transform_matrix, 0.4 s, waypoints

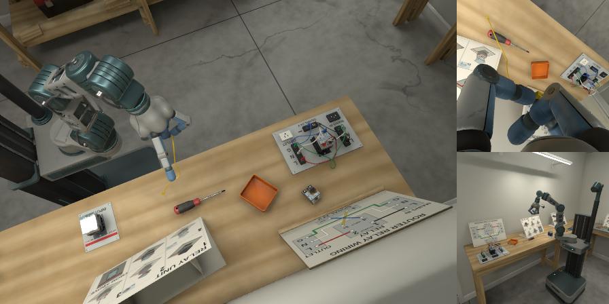R 455 -325 1243, 22 -15 -96, 95 -20 25, 1, tips 0 -9 133, -24 0 99, 0 12 132, -131 0 131. Base. Camera 519 -735 1996, 7 38 -92, 93 -36 -7
matrix: 0.226 0.948 0.224 0.455 0.969 -0.196 -0.149 -0.325 -0.098 0.250 -0.963 1.243; gripper: 0.001; thumb: 0.000 -0.009 0.133; index: -0.024 0.000 0.099; middle: 0.000 0.012 0.132; ring: -0.131 0.000 0.131
base: 0.000 0.000 0.000

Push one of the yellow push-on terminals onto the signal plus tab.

matrix: 0.105 0.964 0.246 0.464 0.988 -0.074 -0.136 -0.323 -0.113 0.257 -0.960 1.244; gripper: 0.000; thumb: 0.000 -0.007 0.132; middle: 0.000 0.009 0.129
